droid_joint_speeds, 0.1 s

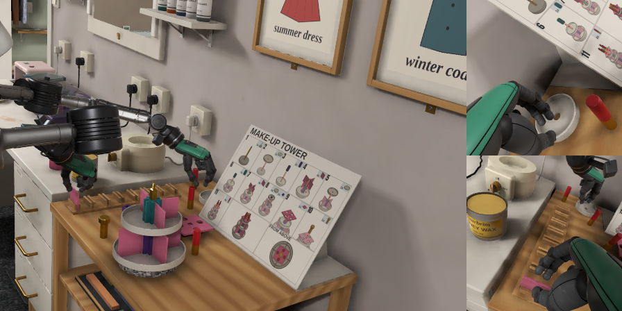R joints 109 0 -109 108 -135 62 -61, 391 210 809, -7 33 -94, 97 22 0, 16, tips 15 31 124, 24 62 125, 7 62 126, -10 40 66, -21 39 59. L joints 89 36 -86 51 104 -31 -25, 764 232 796, 22 -11 -97, -86 45 -25, 13, tips 15 -32 124, 24 -61 125, 6 -61 125, -10 -41 66, -22 -39 60. Torso joints 169. Base. Camera 171 -1254 1432, 40 86 -32, 92 -38 11

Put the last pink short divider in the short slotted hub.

[-0.12, -0.04, -0.11, -0.07, -0.15, -0.05, 0.06, 0.83, 0.000, 0.000, 0.000, 0.000, 0.000, 0.000, 0.000, 0.000, 0.000, 0.000, 0.000, 0.000, 0.000, 0.000, 0.000, 0.00, -0.01, 0.00, -0.02, 0.01, 0.00, -0.01, 0.85, 0.000, 0.000, 0.000, 0.000, 0.000, 0.000, 0.000, 0.000, 0.000, 0.000, 0.000, 0.000, 0.000, 0.000, 0.000, 0.000, 0.000, 0.000, 0.00]
